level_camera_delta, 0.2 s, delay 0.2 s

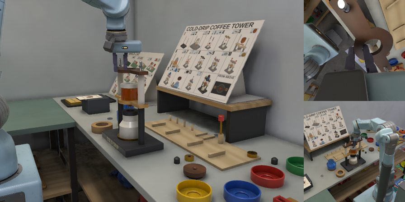R -112 83 889, -1 99 15, 100 0 9, 19. Camera 1146, 0 21 98, 100 0 0

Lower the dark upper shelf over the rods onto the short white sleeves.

R500501500500500500512
